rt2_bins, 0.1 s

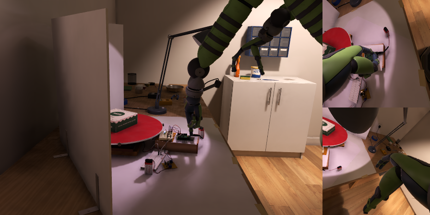R 511 103 306, 0 0 -100, 100 0 0, 118, tips 15 -28 141, 23 110 144, 6 110 144. L 502 460 92, -37 15 -92, -84 36 40, 0, tips 35 -91 108, 30 -119 144, 5 -30 68. Camera -90 1232 454, 69 -68 -26, -69 -72 3

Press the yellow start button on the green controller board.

0 128 128 128 128 128 128 0 128 128 128 128 128 128 128 128 128 128 128 128 128 128 128 255 128 128 128 128 127 128 128 128 128
